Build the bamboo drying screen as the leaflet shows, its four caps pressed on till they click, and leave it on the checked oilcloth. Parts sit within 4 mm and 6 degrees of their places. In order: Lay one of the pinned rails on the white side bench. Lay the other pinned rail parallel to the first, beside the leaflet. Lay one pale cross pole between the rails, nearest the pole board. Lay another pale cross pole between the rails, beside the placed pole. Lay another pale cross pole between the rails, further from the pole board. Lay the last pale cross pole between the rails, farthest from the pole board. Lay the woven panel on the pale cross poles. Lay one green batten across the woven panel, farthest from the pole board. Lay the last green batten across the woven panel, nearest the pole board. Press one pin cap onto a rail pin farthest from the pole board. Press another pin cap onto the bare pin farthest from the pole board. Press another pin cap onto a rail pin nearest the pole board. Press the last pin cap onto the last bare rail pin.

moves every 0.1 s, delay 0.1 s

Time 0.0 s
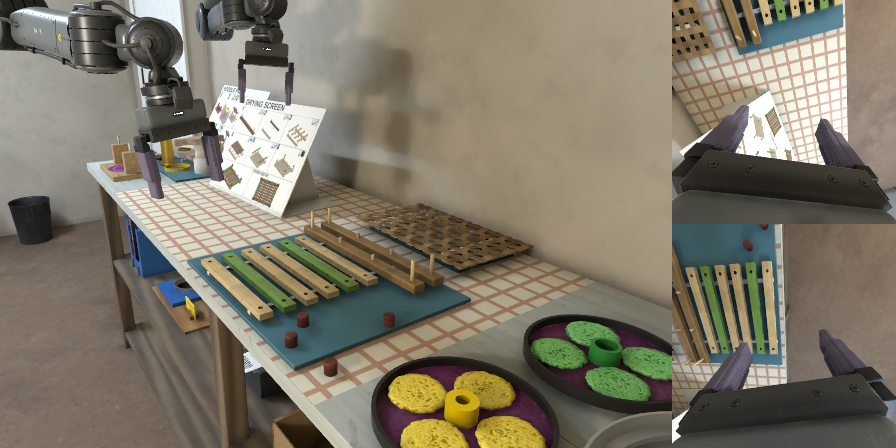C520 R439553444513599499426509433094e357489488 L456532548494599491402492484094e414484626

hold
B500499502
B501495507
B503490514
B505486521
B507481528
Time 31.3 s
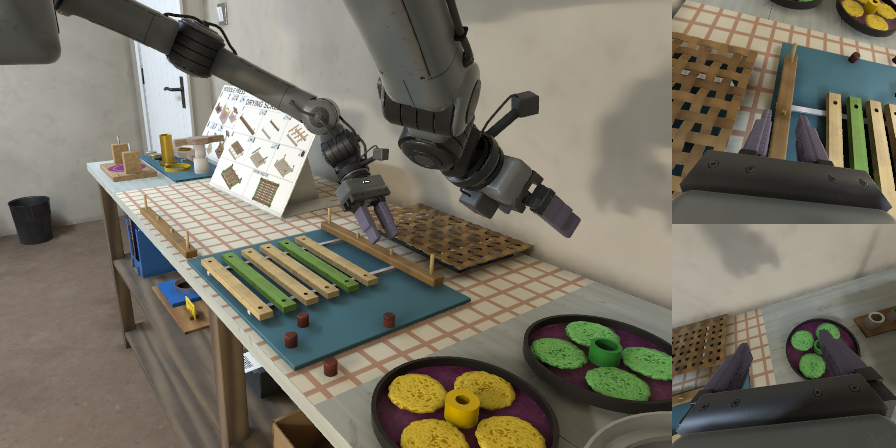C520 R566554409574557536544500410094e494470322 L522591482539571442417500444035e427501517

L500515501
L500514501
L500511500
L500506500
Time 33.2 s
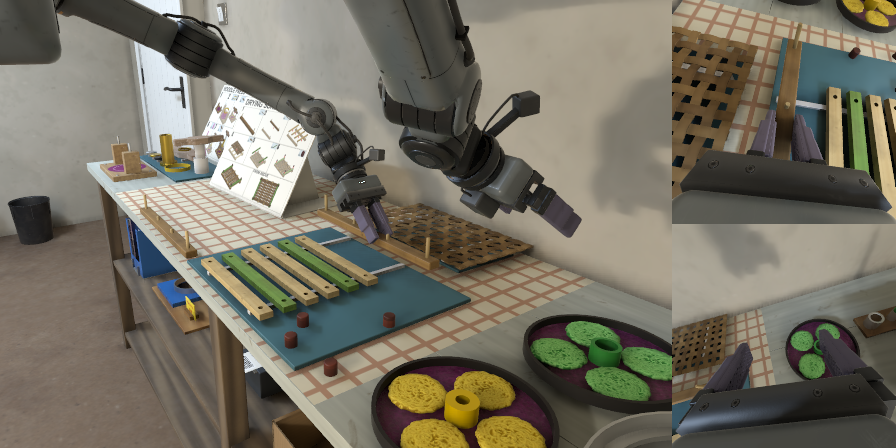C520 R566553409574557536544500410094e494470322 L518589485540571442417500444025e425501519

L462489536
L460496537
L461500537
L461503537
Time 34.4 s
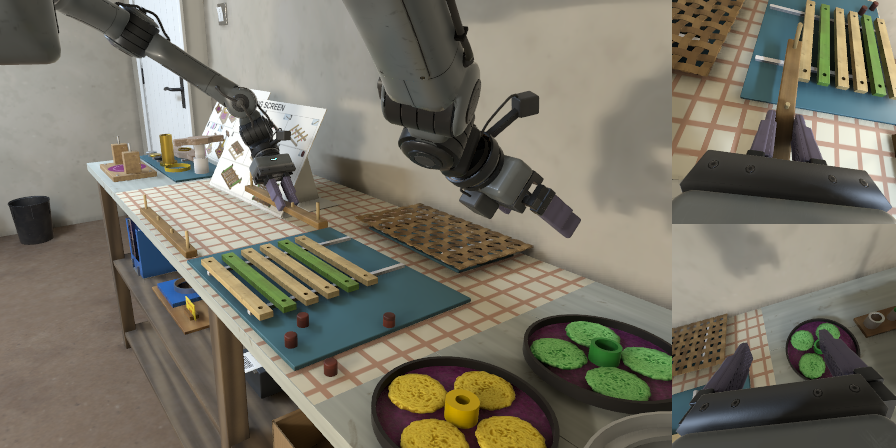C520 R566554409574557536544500410094e494470322 L467589534540571441417500444025e382492554

L463511536
L467513532
L473514526
L480512519
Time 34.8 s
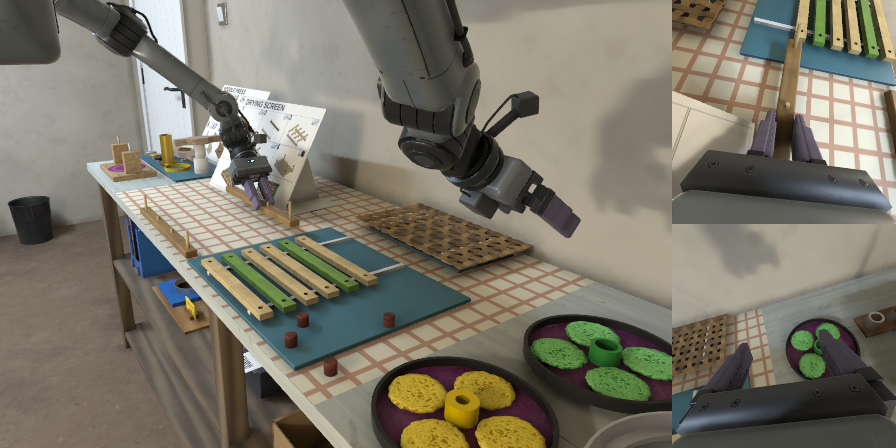C520 R566554409574557536544500410094e494470322 L452594549540571441417500444025e375491556

L487509513
L494505507
hold
L500500500
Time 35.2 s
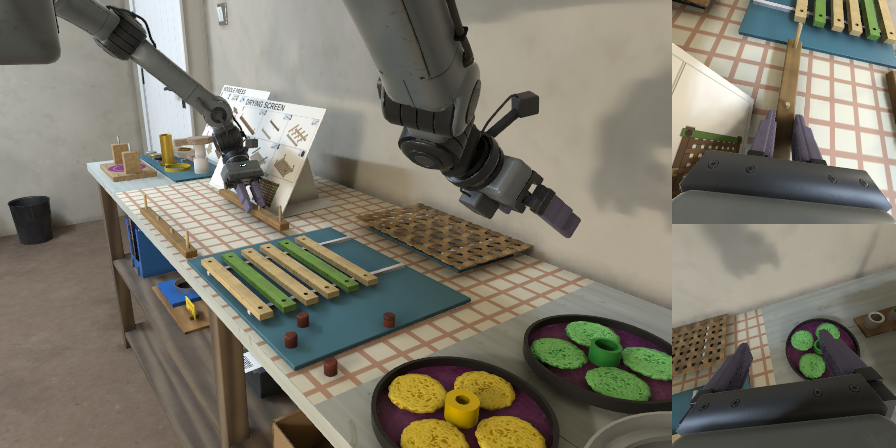C520 R566554409574557536544500410094e494470322 L447597553539571441417500444025e374493555

hold
L500501501
L500505501
L500509500
L500509500501500500500
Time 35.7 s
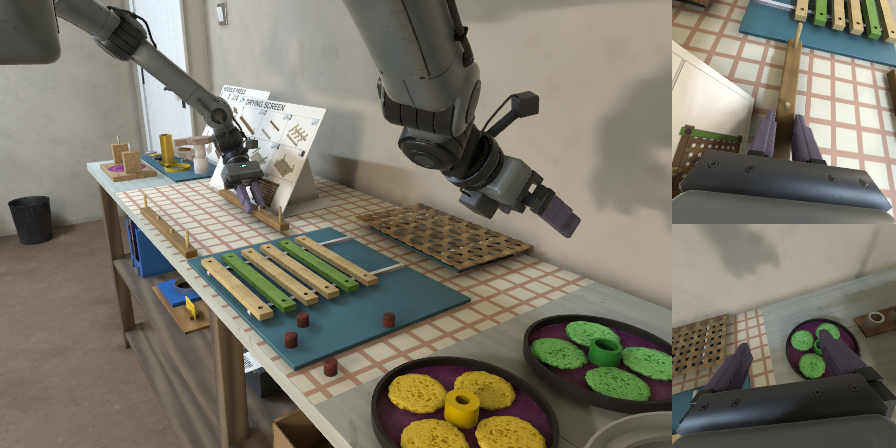C520 R566554409574557536544500410094e494470322 L447598553539571441417500444025e375493555

L499507500501500500510
L500504500
hold
hold
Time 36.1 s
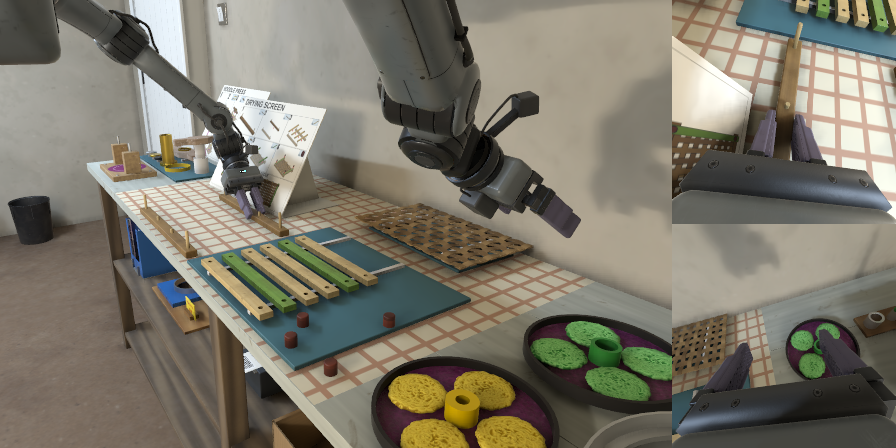C520 R566554409574557536544500410094e494470322 L447601553539571442417500444025e376495554

L501500501
hold
hold
hold
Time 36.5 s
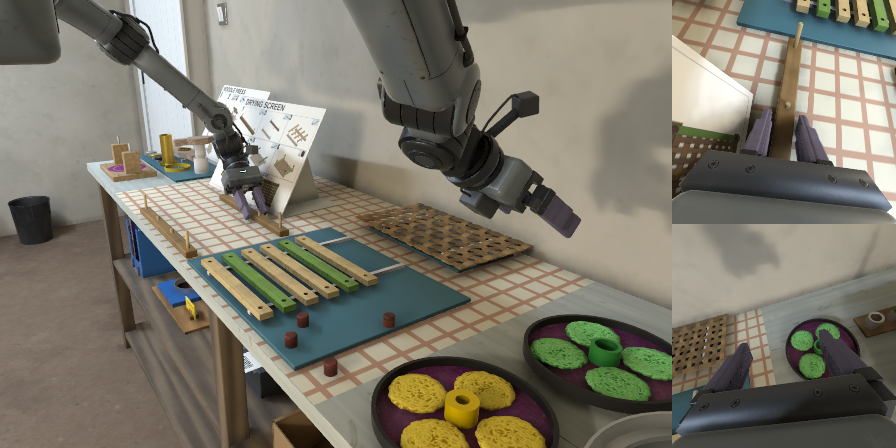C520 R566554409574557536544500410094e494470322 L447602553539571442417500444035e376495554

L500489500
L502479497
L510479486499500499500
L518485471
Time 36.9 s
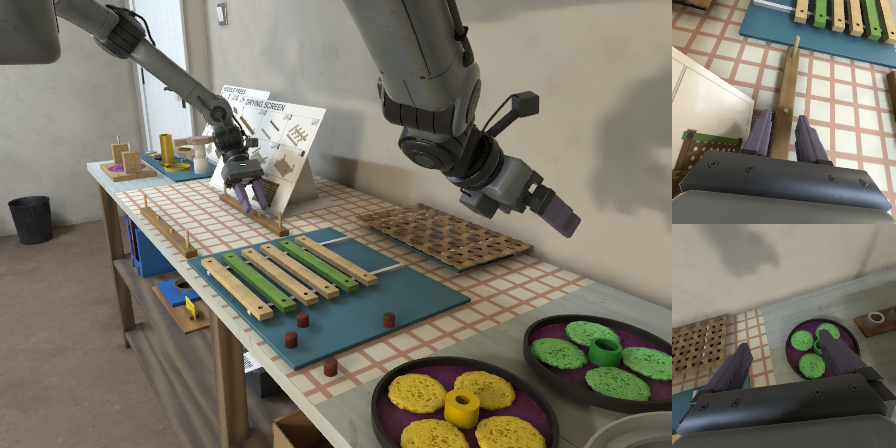C520 R566554409574557536544501410094e494470322 L448596552540571442417500444035e374492556

L525489460498501499500
L529491456498500499496
L530493455498500498500
L529494455498500498500
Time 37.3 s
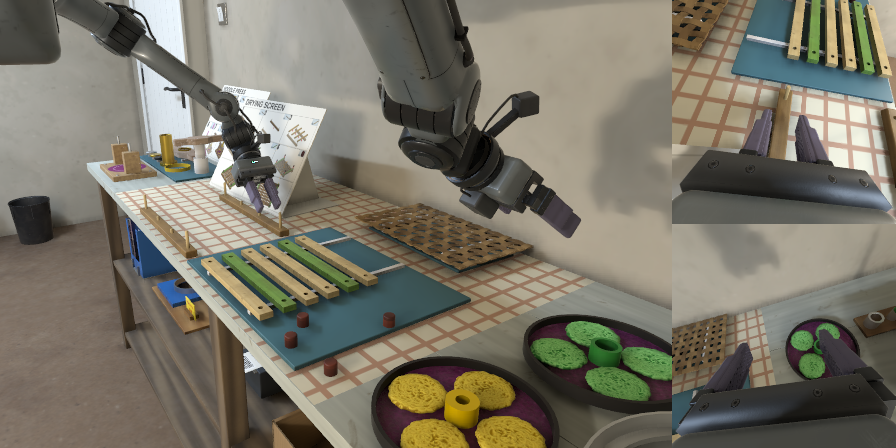C520 R566554409574557536544500410094e494470322 L459591535541569440417500444035e374491556

L529494454498500499500
L529494455498500499500
L529496455498500499500
L529497455498500499500
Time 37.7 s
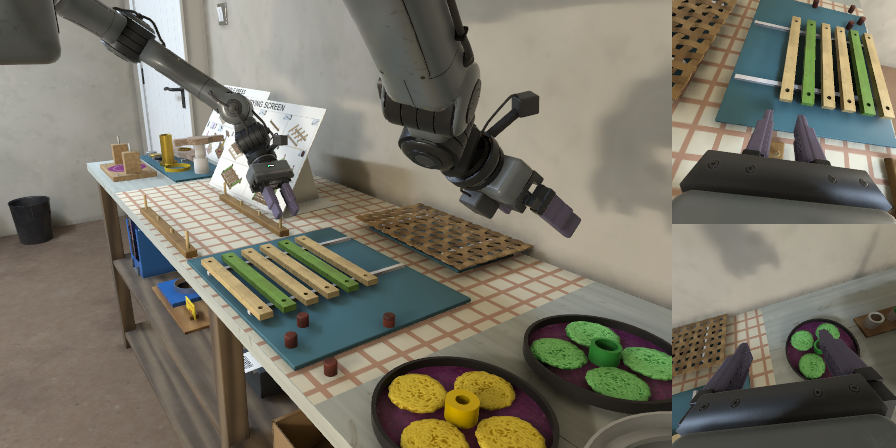C520 R566554409574557536544500410094e494470322 L472589515542566438417500444031e380495554

L529499455498500499500
L529500455498500498500
L529501455498500498500
L528502457498500499500
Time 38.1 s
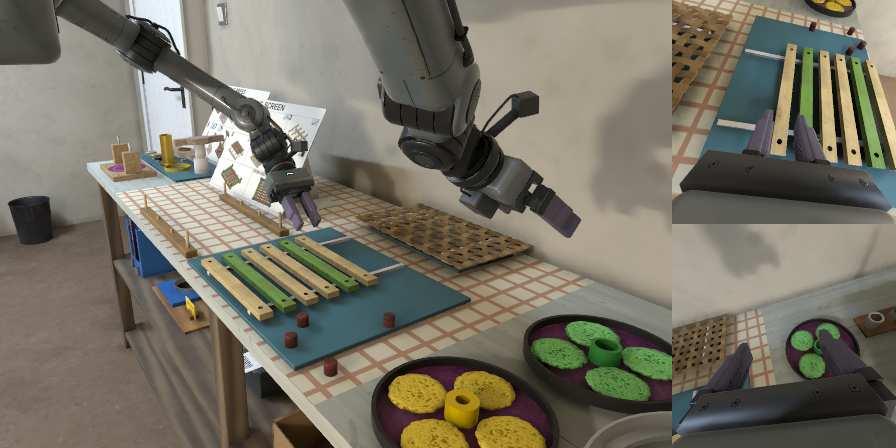C520 R566554409574557536543500410094e494470322 L485588495543563436417500444031e390500548

L526502461
L522502467499500499500
L516502476
L511502483499500499500
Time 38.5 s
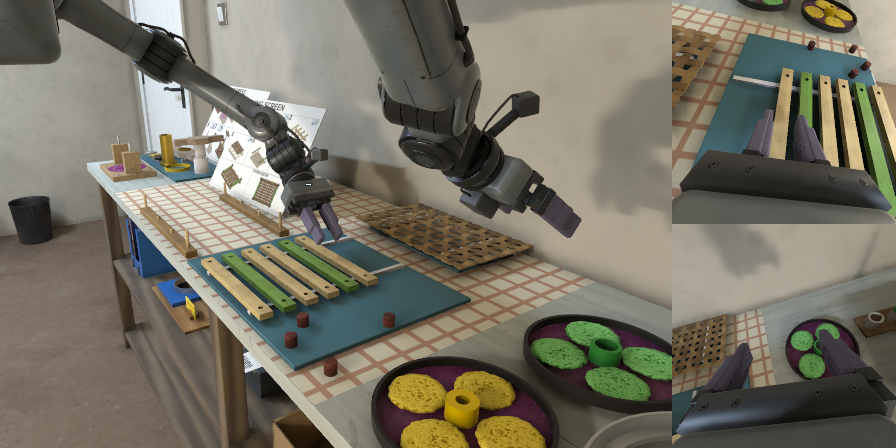C520 R566554409574557536543500410094e494470322 L495589479543562434417500445031e401505540

L505501492
L501500498
hold
L500500500
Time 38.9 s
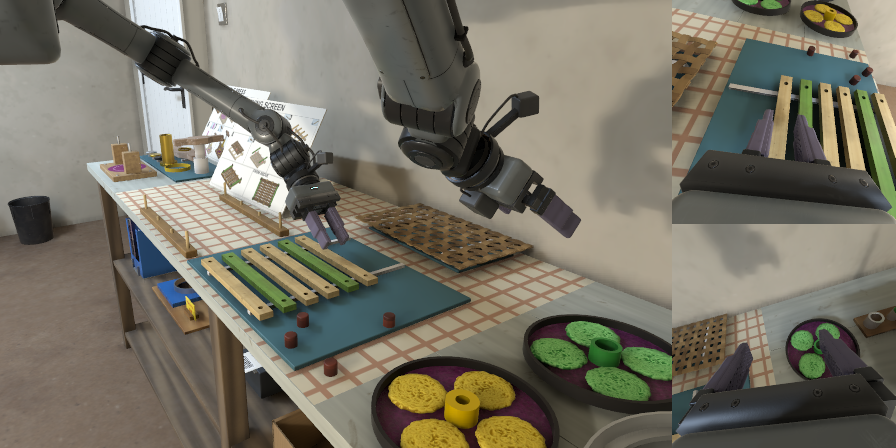C520 R566554409574557536544500410094e494470322 L497590476544561434417500445031e403507537

L500502500
L500509500
L500516500501499500500
L500518499
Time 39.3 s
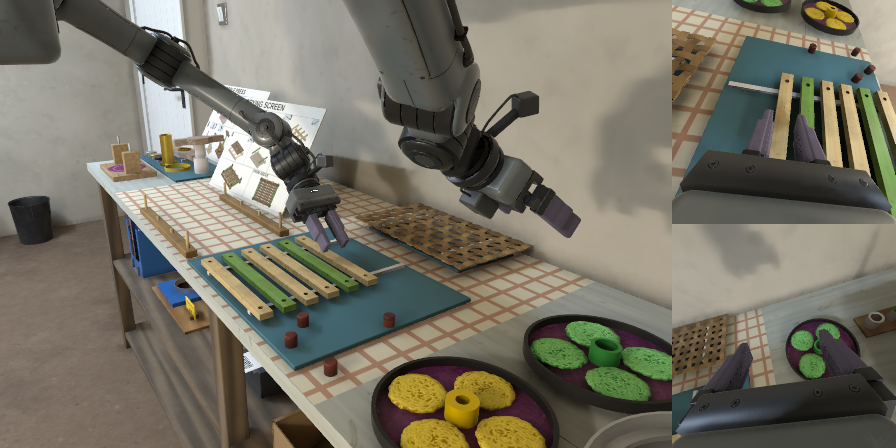C520 R566554409574557536544500410094e494470322 L497592476544561434417500445031e404507537

L500516500
L500509500
hold
L501500501
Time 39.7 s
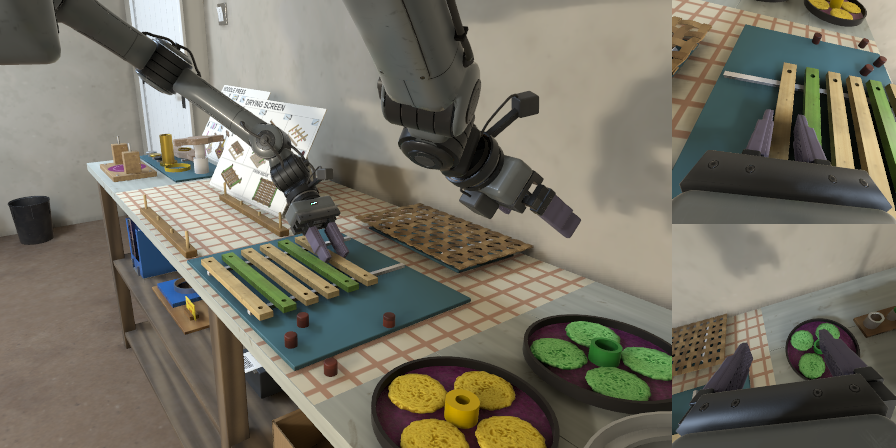C520 R566554409574557536544500410094e494470322 L497598476544561435417500444031e405510534

L500500501500500500469
L500500500
hold
hold
